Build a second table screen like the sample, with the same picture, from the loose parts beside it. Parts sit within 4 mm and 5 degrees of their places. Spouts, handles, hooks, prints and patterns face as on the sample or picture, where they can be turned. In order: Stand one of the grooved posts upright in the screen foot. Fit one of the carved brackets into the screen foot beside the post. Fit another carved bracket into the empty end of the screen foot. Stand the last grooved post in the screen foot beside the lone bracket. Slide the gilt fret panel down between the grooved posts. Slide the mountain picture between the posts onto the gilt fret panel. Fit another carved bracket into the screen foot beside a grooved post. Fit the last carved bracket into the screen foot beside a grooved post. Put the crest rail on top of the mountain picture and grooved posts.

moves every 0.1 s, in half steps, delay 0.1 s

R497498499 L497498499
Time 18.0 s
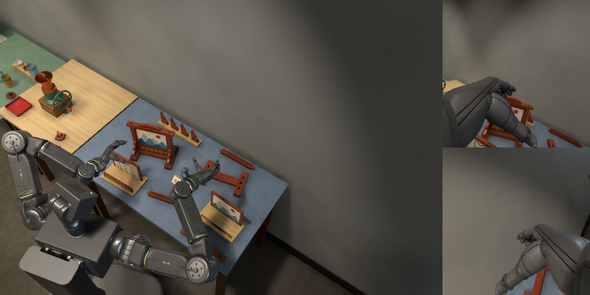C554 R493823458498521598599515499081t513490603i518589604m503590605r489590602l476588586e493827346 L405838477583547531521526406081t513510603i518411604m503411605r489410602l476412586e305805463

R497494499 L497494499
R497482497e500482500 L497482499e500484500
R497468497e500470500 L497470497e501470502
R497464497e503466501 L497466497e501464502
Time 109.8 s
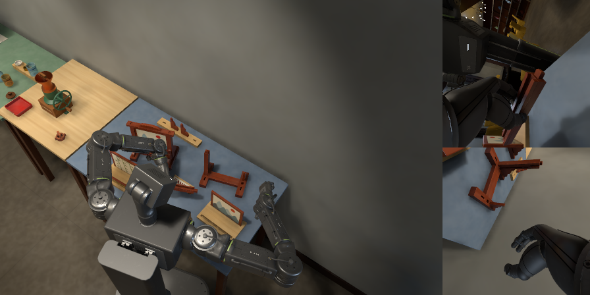C554 R571877455568565536453500588031t512517604i520561605m505561605r492534556l482532550e568830348 L450901476547584474506526596021t513477604i520444605m506444605r491464547l482465542e377831482

Re502500504 L553432506466466506500e515490505
L553434506467466505500
L553440506468464507500
L551444507468464507500
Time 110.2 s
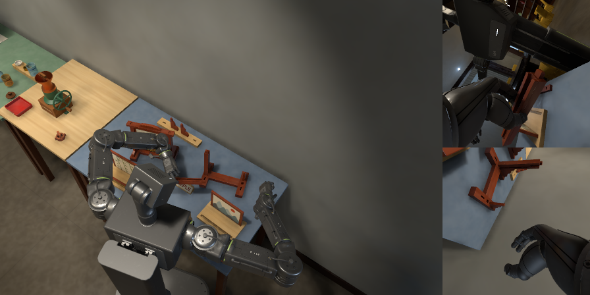C554 R571877455568565536453500588031t512517604i520561605m505561605r492534556l482532550e568830348 L459890477549581468485544588021t513477604i520444605m506444605r491464547l482465542e379829483

L549456508466466508500
L546466506466466508500
L544476507466466508500
L544482507467466510500
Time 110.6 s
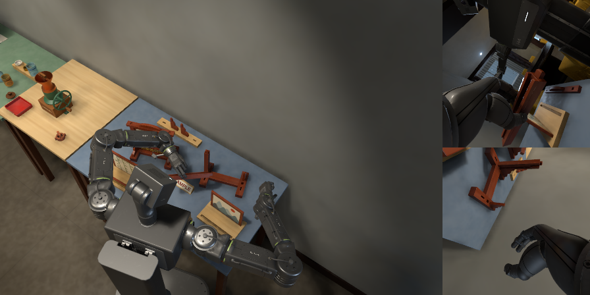C554 R571877455568565536453500588031t512517604i520561605m505561605r492534556l482532550e568830348 L468883478552577462466559573021t513477604i520444605m505444605r491464547l482465542e381830483

L542486506467466510500
L544486505467466510500
L544486505466466508500
L544486505466466508500
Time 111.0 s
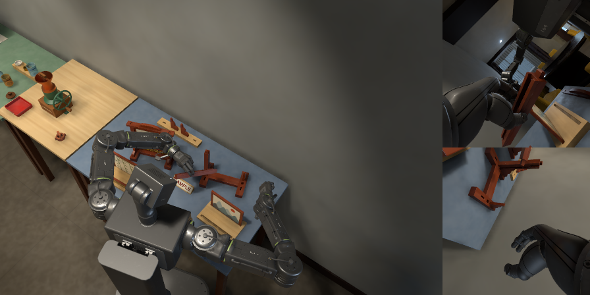C554 R571877455568565536453500588031t512517604i520561605m505561605r492534556l482532550e568830348 L476880479555573458449568552021t513477604i520444605m505444605r491464547l482465542e382833483

L543488508467466510500
L543486508469466509500
L542486506469466509500
L544486505467466510500
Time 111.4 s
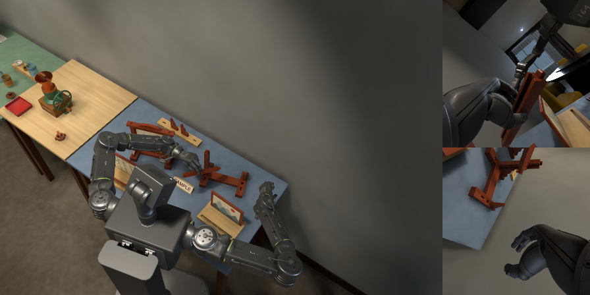C554 R571877455568565536453500588031t512517604i520561605m505561605r492534556l482532550e568830348 L484878481559568456437573527021t513477604i520444605m505444605r491464547l482465542e383835483

L544486505467466510500
L542486506467466510500
L542488506467466510500
L542488506467466510500
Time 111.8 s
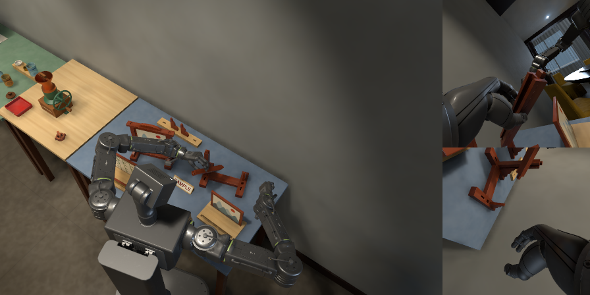C554 R571877455568565536453500588031t512517604i520561605m505561605r492534556l482532550e568830348 L492876482564563455430571500021t513477604i520444606m505444605r491464547l482465542e384837483

L544486505469466509500
L544486505469466509500t500479493
L543486504469466509500
L543486504467466510500
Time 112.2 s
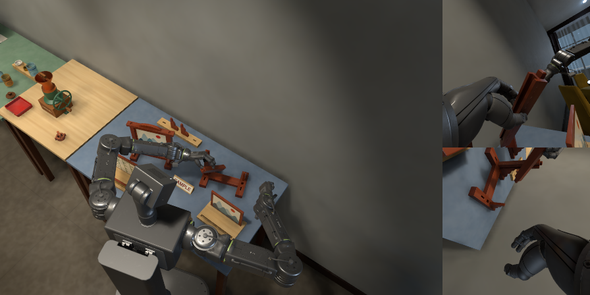C554 R571877455568565536453500588031t512517604i520561605m505561605r492534556l482532550e568830348 L500873483569558456428564472021t513477604i520444605m505444605r491464547l482465542e385840483

L544488505467466510500
L544490507467466510500
L547496508469466509500
L551504509469466509500
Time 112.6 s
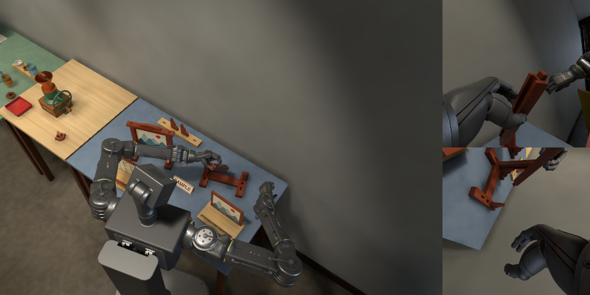C554 R571877455568565536453500588031t512517604i520561605m505561605r492534556l482532550e568830348 L508872484573554459433552447021t512477604i520444605m505444605r491464547l482465542e388848481

L555514511469466509500
L559522516467464510500t503478493
L560528518467464510500
L562530519467464510500
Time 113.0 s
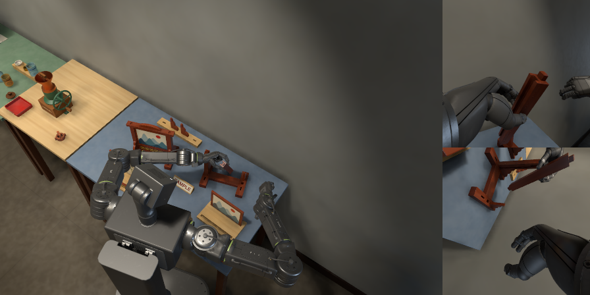C554 R571877455568565536453500588031t512517604i520561605m505561605r492534556l482532550e568830348 L518874487578552464442535426021t512477604i520445605m505444605r491464547l482465542e398863475

L562532519469464509500
L562532519470464511500
L562532519470466511500
L560532518472468510500
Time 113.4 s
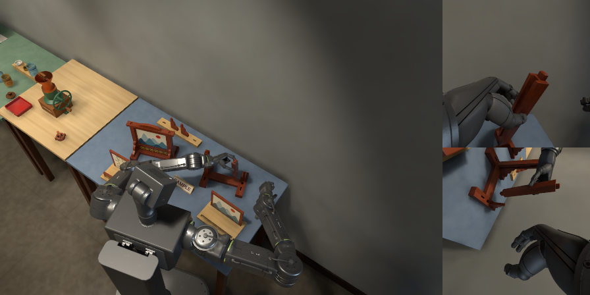C554 R571877455568565536453500588031t512517604i520561605m505561605r492534556l482532550e568830348 L529880490581550470457516411021t512477604i520445605m505444605r491464547l482465542e412872468

L550534516475472508500
L539534514481478506500
L524532511489484505500
L513530510e527494491
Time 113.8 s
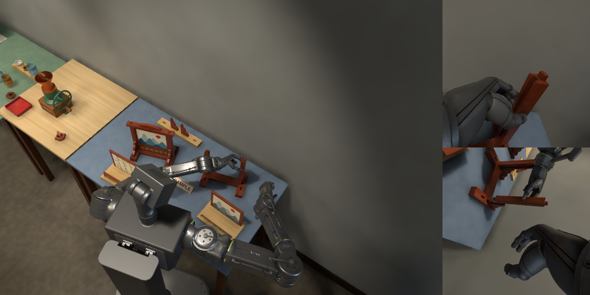C554 R571877455568565536453500588031t512517604i520561605m505561605r492534556l482532550e568830348 L538886493583550474470501405021t512477604i520445605m505444605r491464547l482465542e422874462

L506522508498496501500e513490501
L501514506e505488507
Le504492505
L496502502
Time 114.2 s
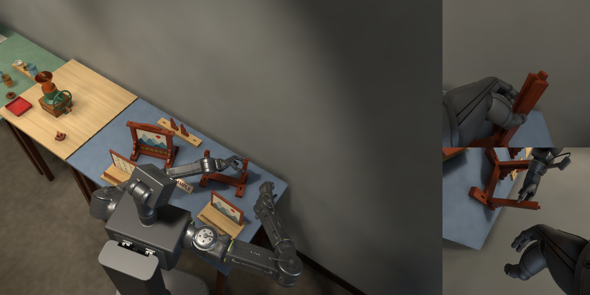C554 R571877455568565536453500588031t512517604i520561605m505561605r492534556l482532550e568830348 L540890495583550476472499404021t513477604i520444605m505444605r491464547l482465542e424873463

hold
hold
hold
L497500499499498498500
L499504498498498496500
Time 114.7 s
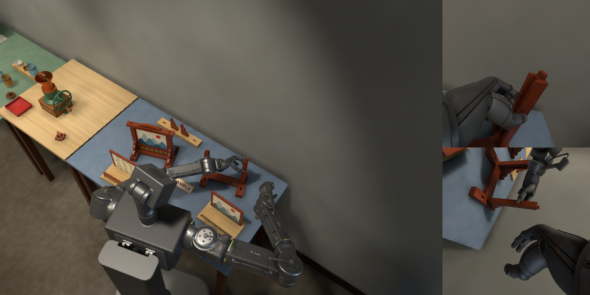C554 R571877455568565536453500588031t512517604i520561605m505561605r492534556l482532550e568830348 L540890495583550476473499404021t513477604i520444605m505444605r491464547l482465542e424873463

L498506496
L498508496e501496502
L497510497e501492506
L497512499e501490508
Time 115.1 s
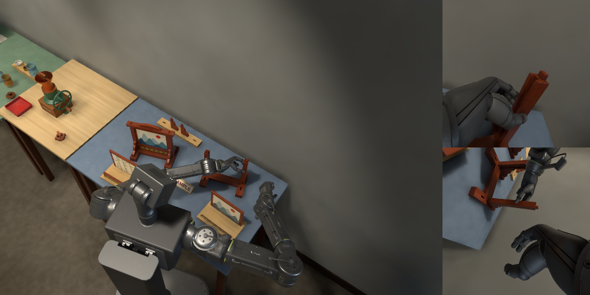C554 R571877455568565536453500588031t512517604i520561605m505561605r492534556l482532550e568830348 L540892495584549476473499404021t513477604i520444605m506444605r491464547l482465542e424873463

hold
L496510500
L496510502
hold
hold
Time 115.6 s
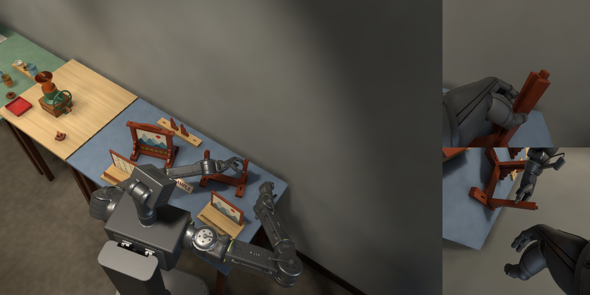C554 R571877454568564536453500588031t512517604i520561605m505561605r492534556l482532550e568830348 L540892495584549476473499404021t515477605i520444605m506444605r491464547l482465542e424872463

hold
L497506499
L497502499
L497498499500500500500
L497494499
